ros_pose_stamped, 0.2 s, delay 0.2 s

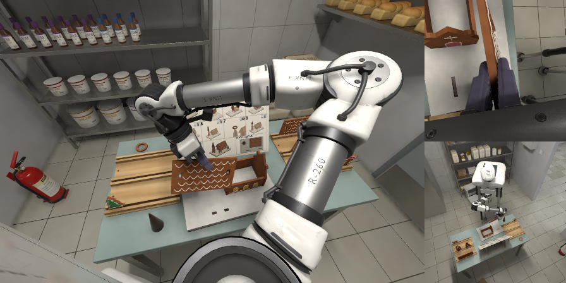R 516 133 228, 3 -53 -85, -75 -57 33, 8. Base. Head 19 47. Camera 245 26 637, 64 22 -73, 32 -95 0
pose: {position: {x: 0.5160, y: 0.1334, z: 0.2284}, orientation: {x: 0.878, y: -0.392, z: 0.127, w: 0.245}}
gripper: {position: 0.0079}
base: {forward: 0.0000, left: 0.0000, turn_left: 0.000}
head: {pan: 0.331, tilt: 0.821}

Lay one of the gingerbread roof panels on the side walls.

pose: {position: {x: 0.5536, y: 0.0444, z: 0.1954}, orientation: {x: 0.864, y: -0.359, z: 0.135, w: 0.325}}
base: {forward: -0.0001, left: 0.0000, turn_left: 0.000}
